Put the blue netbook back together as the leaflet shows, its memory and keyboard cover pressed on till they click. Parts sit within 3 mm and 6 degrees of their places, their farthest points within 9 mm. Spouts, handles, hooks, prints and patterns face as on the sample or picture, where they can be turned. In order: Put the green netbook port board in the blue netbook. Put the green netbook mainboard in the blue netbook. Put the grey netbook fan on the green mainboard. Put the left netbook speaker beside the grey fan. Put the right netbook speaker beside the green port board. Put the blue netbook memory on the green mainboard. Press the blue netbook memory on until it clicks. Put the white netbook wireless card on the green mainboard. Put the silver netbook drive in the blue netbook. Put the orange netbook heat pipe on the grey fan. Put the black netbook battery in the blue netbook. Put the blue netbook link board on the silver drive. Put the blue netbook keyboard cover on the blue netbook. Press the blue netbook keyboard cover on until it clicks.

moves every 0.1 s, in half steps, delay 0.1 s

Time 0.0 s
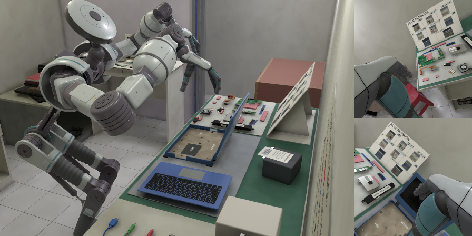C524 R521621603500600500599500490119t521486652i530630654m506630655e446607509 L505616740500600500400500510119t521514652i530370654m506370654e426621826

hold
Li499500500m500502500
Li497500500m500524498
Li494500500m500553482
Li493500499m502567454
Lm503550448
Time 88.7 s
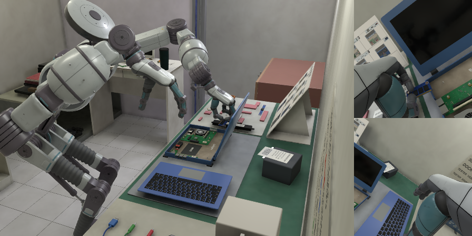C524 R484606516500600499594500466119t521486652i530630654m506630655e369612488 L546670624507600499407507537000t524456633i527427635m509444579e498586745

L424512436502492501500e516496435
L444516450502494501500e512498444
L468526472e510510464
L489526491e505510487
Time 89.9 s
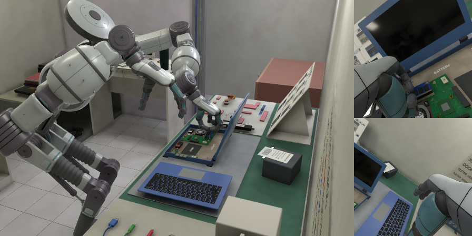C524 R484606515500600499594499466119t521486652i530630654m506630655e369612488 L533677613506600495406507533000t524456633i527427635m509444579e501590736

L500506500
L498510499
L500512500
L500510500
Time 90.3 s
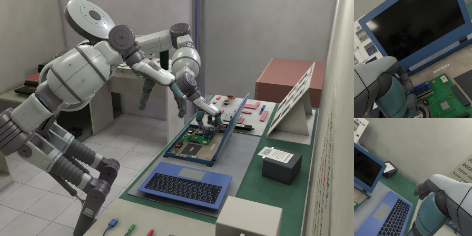C524 R484606515500600499594499466119t521486652i530630654m506630655e369612488 L533679613506600494406507533000t524456633i527427635m509444579e502592737

L502506501
L500504500
L500506500
hold
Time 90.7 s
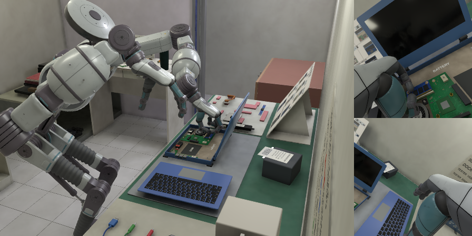C524 R484606516500600499594499466119t521486652i530630654m506630655e369612488 L533680613506600494406507533000t524456633i527427635m509444579e502592737

L500500500
hold
hold
hold
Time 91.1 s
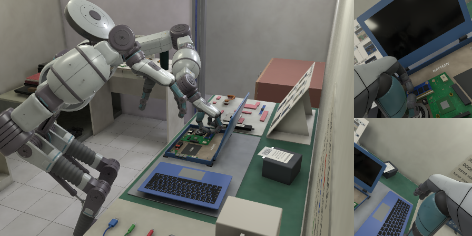C524 R484606515500600499594499466119t521486652i530630654m506630655e369612488 L533680613506600494406507533000t524456633i527427635m509444579e502592737

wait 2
Lt501497499
Lt500499500i500502500
Lt500501500i500499500
hold
Lt500501500i500498500
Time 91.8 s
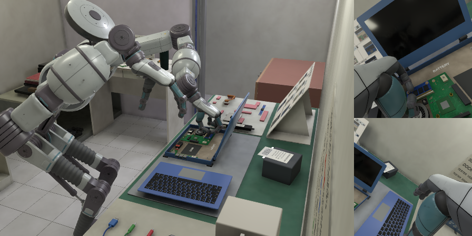C524 R484606515500600499594499466119t521486652i530630654m506630655e369612488 L533680613506600494406507533001t524456633i527426635m509444579e502592737

Lt500502500
Lt500503500i500498500
Lt500504500
hold
hold
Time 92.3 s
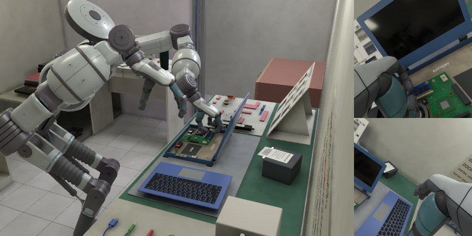C524 R484606515500600499594499466119t521486652i530630654m506630655e369612488 L533680613506600494406507533006t524460633i527424635m509444579e502592737

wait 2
Lt500500501
L500498500
L500496500
L500492500t500499500
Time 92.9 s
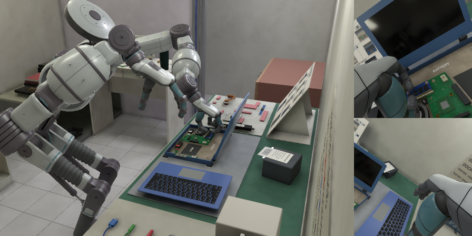C524 R484606515500600499594499466119t521486652i530630654m506630655e369612488 L533679613506600494406507533006t524460633i527424635m509444579e502592737

L500490500i499501500m500502514
L499494495502498501500t500495500i500504500
L497498486503498502500i500505500
L495500481505498503500t500496500
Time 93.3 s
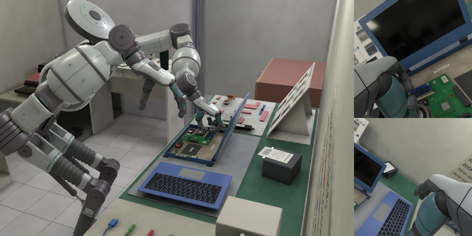C524 R484606516500600499594499466119t521486652i530630654m506630655e369612488 L533678613505600495405507532001t524458633i527426635m509446591e502591735

L495500481507498504500t500500499i500501500
L497502486t500498499i500503499m500500498
Lt500499500i500501500m500500501
Lt501500500m500500501
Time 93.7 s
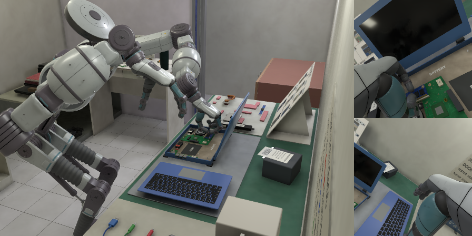C524 R484606515500600499594499466119t521486652i530630654m506630655e369612488 L532678609503600499405503531000t524455633i527430635m509446592e502591731

Lt500501501
Lt500499500
hold
hold
L502506501
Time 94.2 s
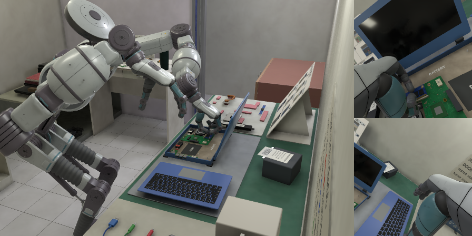C524 R484606515500600499594499466119t521486652i530630654m506630655e369612488 L532678609503600498405504531000t524454633i527430635m509446593e502591731

L502510501
L500514500
L500514500
L500520500502500501500t500500501
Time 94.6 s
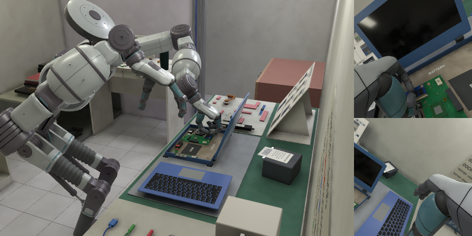C524 R484606516500600499594499466119t521486652i530630654m506630655e369612488 L532680610504600498405504531000t524453632i527430635m509446593e503592731

L500522500t500501501i500499501
L500524500t500499500i500501500m500500499
L500526500t500498500i500503500m500500496
L500528500
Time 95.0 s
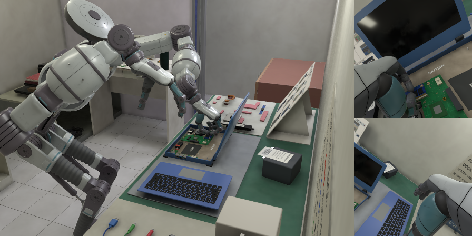C524 R484606516500600499594499466119t521486652i530630654m506630655e369612488 L532680610504600498405504531000t524454631i527429634m509446592e503593730

L500530500m500500496
Lm500500496
hold
Lm500500496
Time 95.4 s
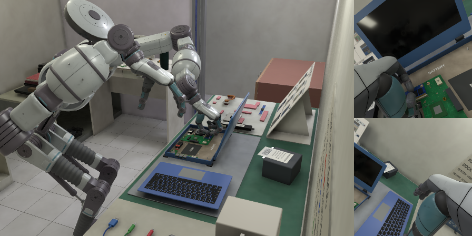C524 R484606516501600499594499466119t521486652i530630654m506630655e369612488 L532680610504600498405504531000t524454631i527429634m509446587e503593730

hold
L500528500m500500497
L500518500t500501501i500500501m500500499
L500502500t500507502i499493501m500500505
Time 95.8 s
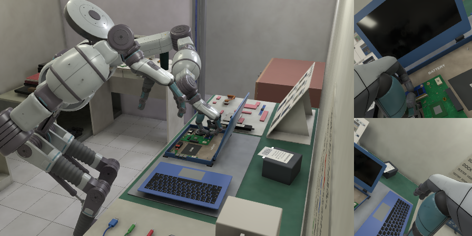C524 R484606516500600499594499466119t521486652i530630654m506630655e369612488 L532680610504600498405504531000t524454631i527430634m509446583e503593730

L499488502502502501500t500513502i498487501m500500508
L498474503500504500500t500512501i498487501m500499508e494480506
L499466521501516498500t500510501m500500505e488474535
L503466542501534498500t500504500e481480570
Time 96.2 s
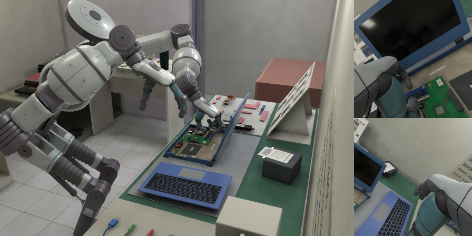C524 R484606515500600499594500466119t521486652i530630654m506630655e369612488 L532675611504600499407504537015t524466633i525416635m509445592e502590734

L506474564502550501500e472488605
L509484578502562504500e463482613
L509488578501564503500e459480604
L506492564501558503500e466490580
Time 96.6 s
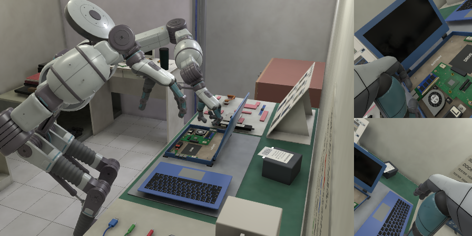C524 R484606516500600499594499466119t521486652i530630654m506630655e369612488 L534671626503600500430502572017t524468633i525416635m509446593e495586755

L505494554501552503500
L506496552501550503500
L507496551499550502500e483526548
L506498548501548503500e487532541
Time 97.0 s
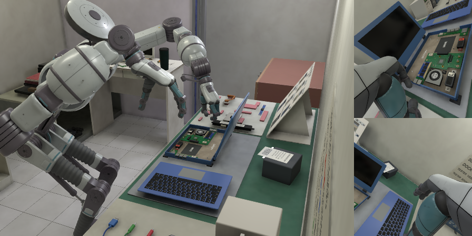C524 R484606515500600499594499466119t521486652i530630654m506630655e369612488 L535670637502600500462501593017t524468633i525416635m509446593e490589768

L505500545501548503500e493548535
Re502502501 L503500549501552503500e496560530
L505500554501558503500e497560524
L506504560502562504500
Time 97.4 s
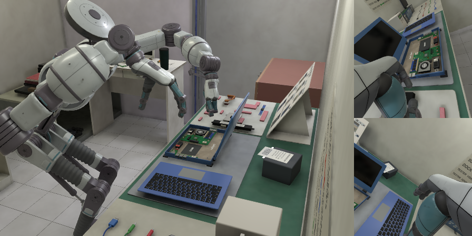C524 R484607515500600499594500466119t521486652i530630654m506630655e369612488 L536670648501600500500500600017t524468633i525416635m509446593e488600774

L509498566502572504500
L506502576502580504500e511544490
L507502581502584504500e514528480
L509502582502584504500e515516474
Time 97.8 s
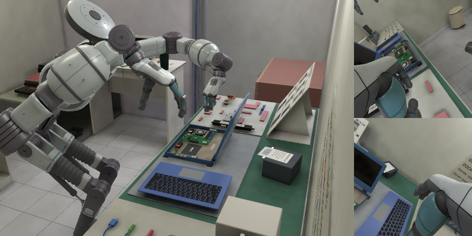C524 R484606516500600499594499466119t521486652i530630654m506630655e369612488 L537670664501600499554500584017t524468633i525416635m509446593e490609774

L509506587502584504500e516514473
L507508590502584504500e516508473
L507516590502578504500e512506479
L508520584503566502500e507504488
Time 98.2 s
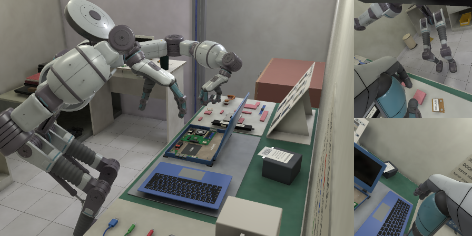C524 R484606515500600499594499466119t521486652i530630654m506630655e369612488 L539672683499600499593502538017t524468633i525416635m509446593e492612770

L504528556505544503500e506510490
L501530526503524502500e505510491
L500520507
hold
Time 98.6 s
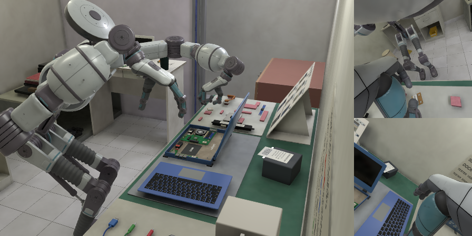C524 R484606515500600499594499466119t521486652i530630654m506630655e369612488 L540677691497600500599503517017t524468633i525416635m509446593e492614770

L500500500503500499500
hold
L500502500
L500514500
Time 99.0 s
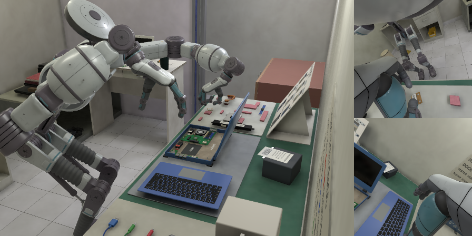C524 R484606515500600499594499466119t521486652i530630654m506630655e369612488 L540677691498600501599502517017t524468633i525416635m509446593e493614769

L502526501
L502526501499500497500
L502516501
L499506502
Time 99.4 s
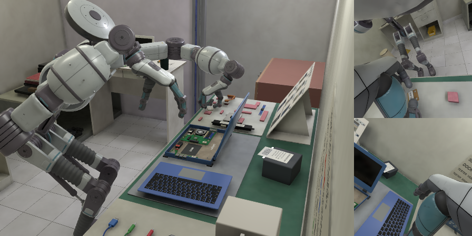C524 R484606516500600499594499466119t521486652i530630654m506630655e369612488 L540682691499600501599501517017t524468633i525416635m509446593e492616770

hold
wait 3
L500502500
hold
L500502500
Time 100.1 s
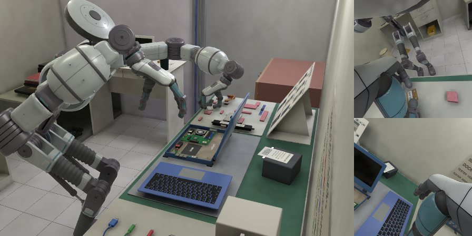C524 R484606515500600499594499466119t521486652i530630654m506630655e369612488 L540682691499600500599501517017t524468633i525416635m509446593e492616770

L500502500t500497500i500503500
Lt500495500i501505500
hold
Li501505500
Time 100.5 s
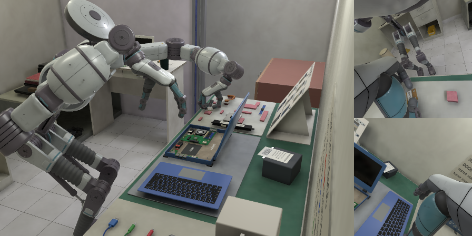C524 R484606515500600499594499466119t521486652i530630654m506630655e369612488 L540683691499600500599501517011t524464633i526420635m509446593e492616770

Lt500501500i500502500
Li500502499m500500499
L500502500t500499499i500503498m500500496
hold
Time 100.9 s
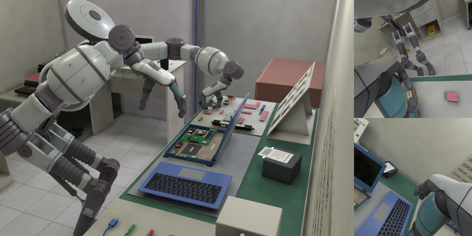C524 R484606515500600499594499466119t521486652i530630654m506630655e369612488 L540683691499600500599501517011t524465633i526421635m509446592e492617770

L500504500t501496499i501504499m500500496
Lm500500496
L500502500m500500496
Lm500500496
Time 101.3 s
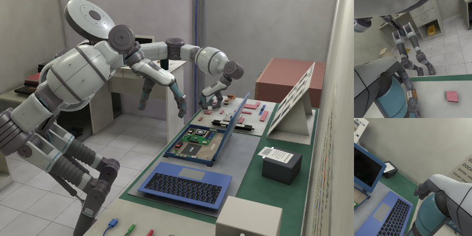C524 R484606515500600499594499466119t521486652i530630654m506630655e369612488 L540683691499600500599501517010t524465633i527422635m509446586e492617770

Lm500500496
hold
Lm500500496
hold
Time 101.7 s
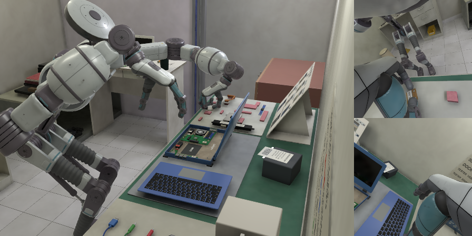C524 R484606515500600499594499466119t521486652i530630654m506630655e369612488 L540683691499600500599501517010t524465633i527422635m509446582e492617770

hold
L501486498m500499498
L499470495500498500500
L491458476500492500500t500495498i500504498
